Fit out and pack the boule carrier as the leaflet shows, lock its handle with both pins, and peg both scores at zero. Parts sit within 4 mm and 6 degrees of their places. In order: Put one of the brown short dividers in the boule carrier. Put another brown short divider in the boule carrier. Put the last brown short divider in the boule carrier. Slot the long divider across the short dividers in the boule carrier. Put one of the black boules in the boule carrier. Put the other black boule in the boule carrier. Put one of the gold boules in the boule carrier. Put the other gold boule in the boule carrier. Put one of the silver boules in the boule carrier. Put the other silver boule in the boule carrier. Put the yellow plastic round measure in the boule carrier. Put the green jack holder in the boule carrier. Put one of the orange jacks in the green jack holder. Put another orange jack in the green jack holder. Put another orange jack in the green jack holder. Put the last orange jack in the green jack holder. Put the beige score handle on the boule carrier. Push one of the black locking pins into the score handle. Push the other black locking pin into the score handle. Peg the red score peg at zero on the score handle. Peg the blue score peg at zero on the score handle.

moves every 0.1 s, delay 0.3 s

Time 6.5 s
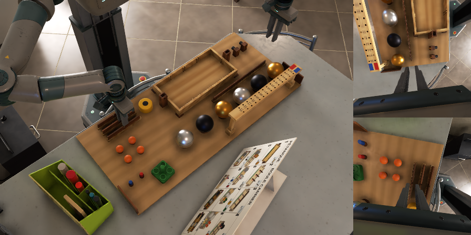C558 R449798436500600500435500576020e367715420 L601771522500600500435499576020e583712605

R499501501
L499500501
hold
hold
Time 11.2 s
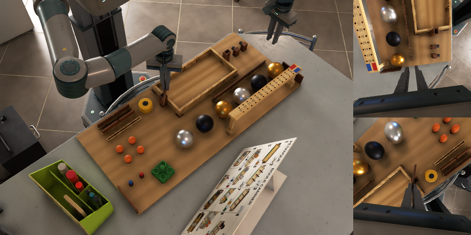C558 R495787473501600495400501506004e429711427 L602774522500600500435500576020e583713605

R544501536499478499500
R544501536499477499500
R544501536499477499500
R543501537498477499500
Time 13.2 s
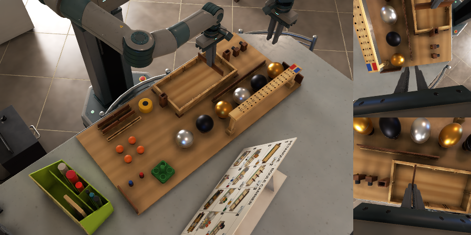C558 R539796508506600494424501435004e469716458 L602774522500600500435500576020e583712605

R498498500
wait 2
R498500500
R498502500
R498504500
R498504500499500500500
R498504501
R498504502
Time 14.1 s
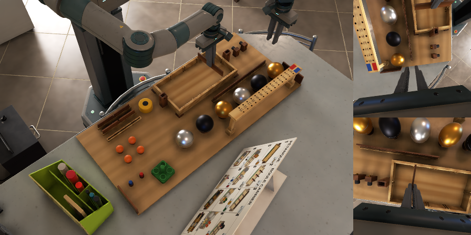C558 R538796508506600494424501435004e469716458 L602774522500600500435500576020e583712605

R497504502
R497503502
R496502502
R497502502501500501500
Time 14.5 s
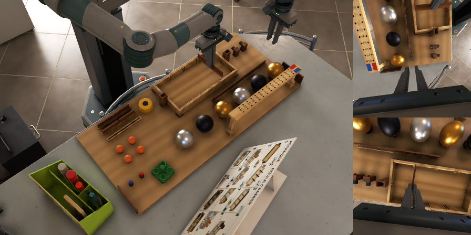C558 R538798508506600493424500435004e470717459 L602774522500600500435500576020e583712605

R498502501503500502500
R498503501504500503500
R499503500504500503500
R499502500503500503500
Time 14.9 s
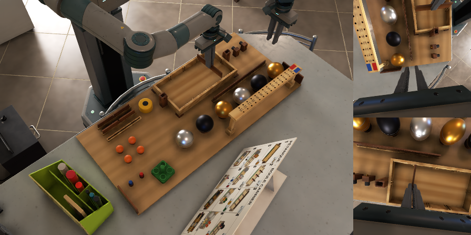C558 R538799509505600494424500435004e469718459 L602774522500600500435500576020e583712605

R499502500502500502500
R499503500
R499504499
R499505499
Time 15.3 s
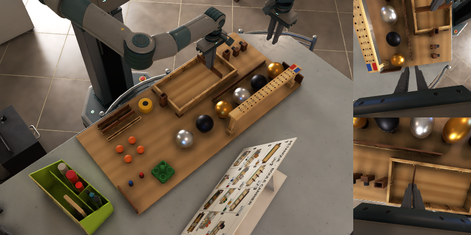C558 R538800509501600498424500435004e469720459 L602774522500600500435500576020e583712605

R499505499
R499505500
R499505500
R498505500
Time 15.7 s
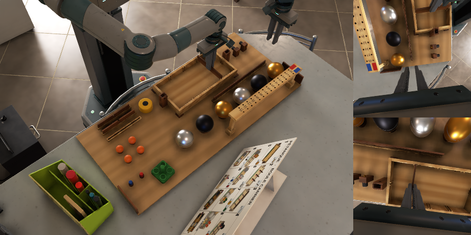C558 R538802508501600499424500435004e469721460 L602774522500600500435500576020e583712605

R498505500
R498504500
R499504500
R499504500
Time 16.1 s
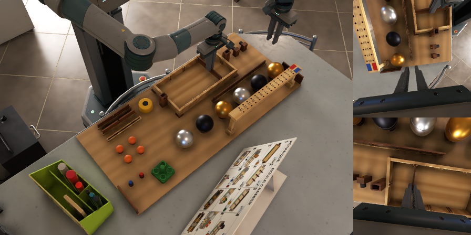C558 R538805508501600499424500435004e469722460 L602774522500600500435500576020e583712605

R498504500
hold
R498501500500500500500
hold
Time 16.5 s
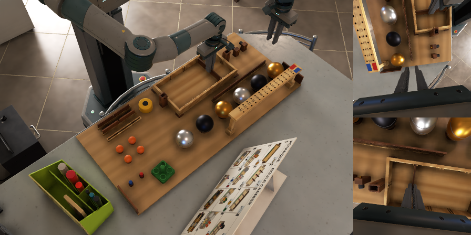C558 R538806508501600499424500435004e469723460 L602774522500600500435500576020e583712605

hold
R498500500500500500515
R498498500500500500514
R498491500
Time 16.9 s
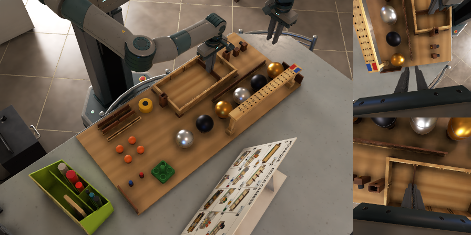C558 R538806508500600500424500435004e469724460 L602774522500600500435500576020e583712605

R498482499
R495470498
R490462495
R481462489500505500500
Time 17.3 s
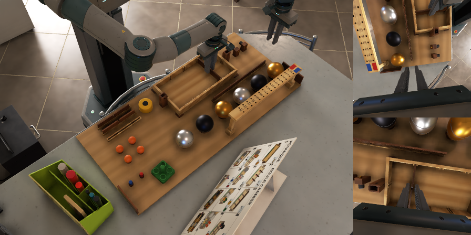C558 R538805508500600500424500435018e469723460 L602774522500600500435500576020e583713605

R473468482500510500500
R466478478500516500500
R462485475500520500500
R457493472500522501500
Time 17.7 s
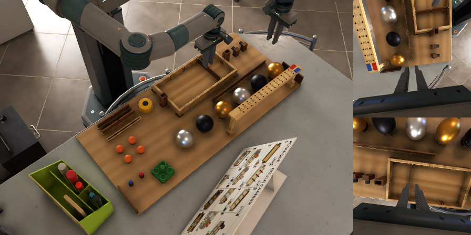C558 R534793506500600499422500438018e467716456 L602774522500600500435500576020e583712605

R454497470500523501500
R452499468500523501500
R450500467500523500500
R450500467500523500500
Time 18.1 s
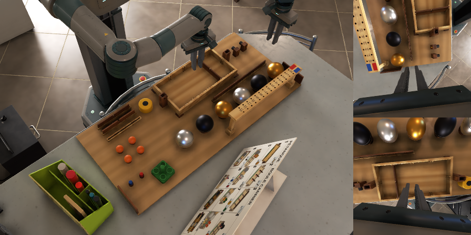C558 R519788495500600499408500461018e453713442 L602774522500600500435500576020e583712605

R449501467500523500500
R450501467501523501500e448500474
R450501467501523501500e446498476
R450500467500523501500
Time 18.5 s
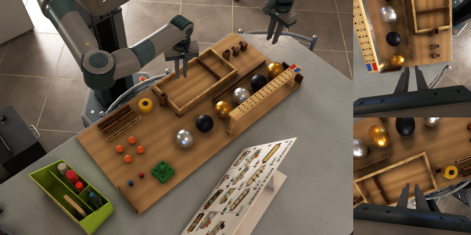C558 R504789485501600499401501485018e440713433 L602774522500600500435500576020e583713605

R449500468500523501500
R449500467500523501500
R450500467500523500500
R450500467500523500500
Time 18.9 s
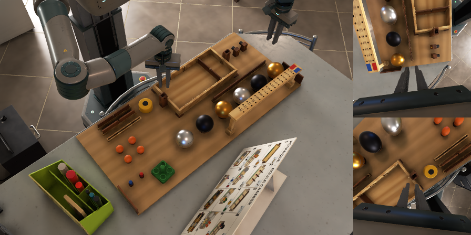C558 R485789471500600499402500517018e416712422 L602774522500600500435500576020e583713605

R450501467500523500500
R450501467500523501500
R450501468500522501500e440496500
R453502470500522501500
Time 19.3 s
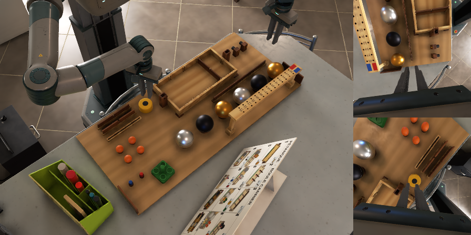C558 R468789459501600500410501544018e394713418 L602774522500600500435500576020e583713605

R457505472500522500500
R462513476500519500500
R468520479500514500500
R478523486500508501500
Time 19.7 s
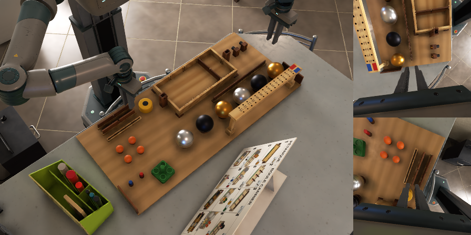C558 R451790448500600500426500567018e372712419 L602774522500600500435500576020e583713605

R488521492
R496515498499501500500
R499509500
hold
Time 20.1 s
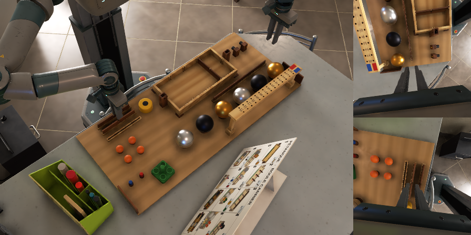C558 R443798442499600500435499576018e362716421 L601774522500600500435500576020e583713605

R499501501
hold
R499500501
hold
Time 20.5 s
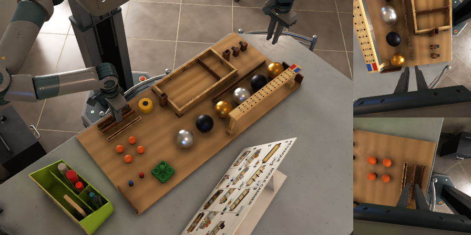C558 R443800442500600500435500576018e362717421 L602774522500600500435500576020e583713605

hold
hold
hold
R500499501
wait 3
R500507501
R500514501
R499520501
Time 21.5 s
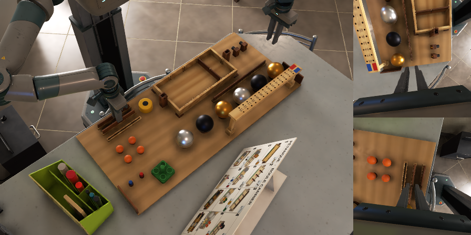C558 R443801442500600500435500576018e362717421 L602774522500600500435500576020e583713605

R499520500
R499514500
hold
R499501501
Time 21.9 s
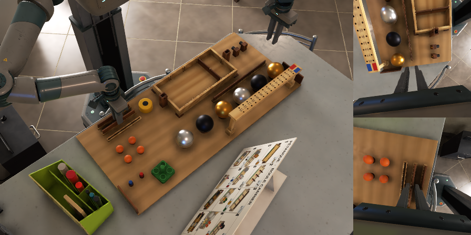C558 R443806442500600500435500576018e363720421 L602774522500600500435500576020e583713605

R499499501500500500482
hold
hold
hold
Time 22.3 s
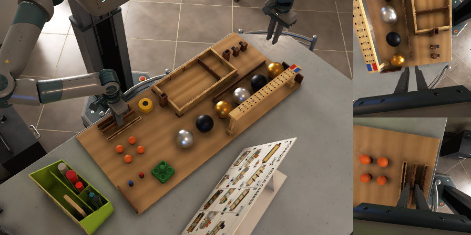C558 R443808442500600500435500576016e363721421 L602774522500600500435500576020e583713605

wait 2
R499492501
R500483501e501488498
R504467503
R509456507
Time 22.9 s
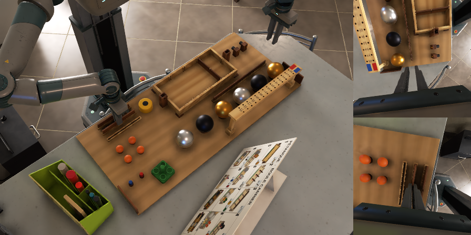C558 R443808442500600500435500576004e363721421 L602774522500600500435500576020e583713605

R517455513500496501500
R523461517500492501500
R527472519499486501500
R528480519499481500500
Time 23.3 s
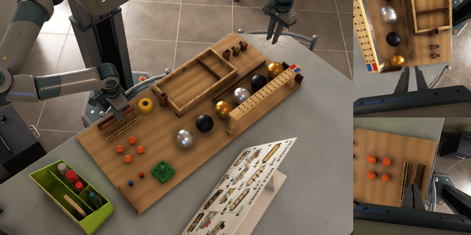C558 R444799443500600500435500576004e364716421 L602774522500600500435500576020e583712605

R529487520499478500500
R531491522499477500500
R534494523499477500500e548496499
R537496525499477499500e550494501
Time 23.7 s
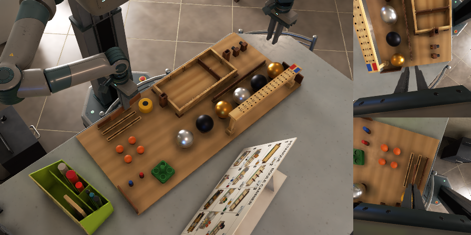C558 R455787450499600498423501563004e378711418 L602774522500600500435500576020e583712605

R539497526499477499500e553496504
R540499528499477500500
R540498527499477500500
R540499527499477499500
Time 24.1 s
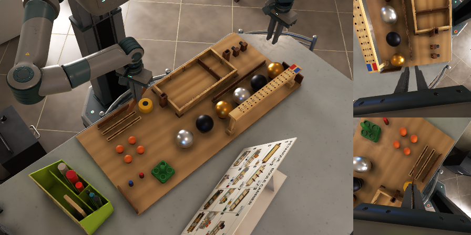C558 R467785458500600497408501539004e396709418 L602774522500600500435500576020e583713605

R540499527499477499500
R540499528499476499500
R540499528499477499500
R540499527499477499500
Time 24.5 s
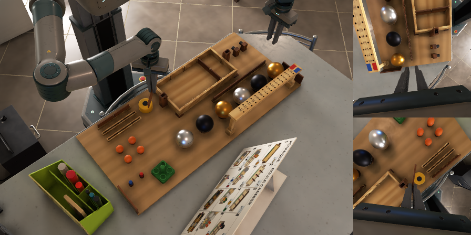C558 R482785467501600496401501512004e414709422 L602774522500600500435500576020e583713605

R540499527499477499500
R540499527498477500500e546496522
R540499527498477499500
R539499527498477499500
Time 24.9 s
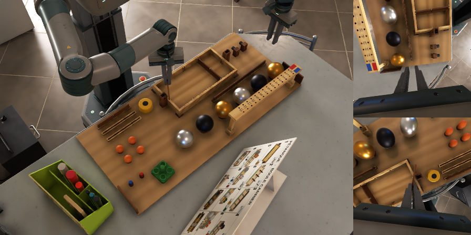C558 R496785477502600495401501483004e431710428 L602774522500600500435500576020e583713605

R536501525499477499500
R533504523499477500500
R530511521499481500500
R527518518499485499500
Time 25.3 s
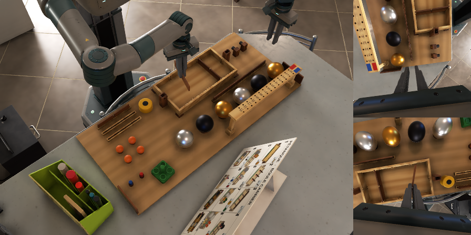C558 R511785487503600494410500456004e446708436 L602774522500600500435500576020e583713605

R518521513500491499500
R509521507500496499500
R502515503
R499508501
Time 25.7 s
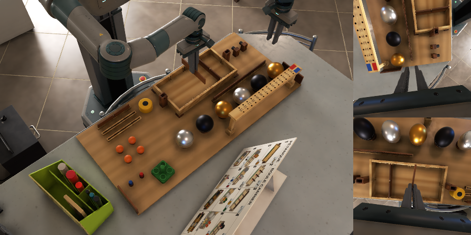C558 R521789493504600494421499438004e454711442 L602774522500600500435500576020e583713605

R498503500
hold
R499501500
hold
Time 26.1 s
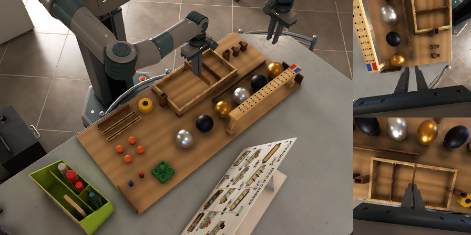C558 R523795495505600494424500436004e456715444 L602774522500600500435500576020e583713605

hold
hold
hold
hold
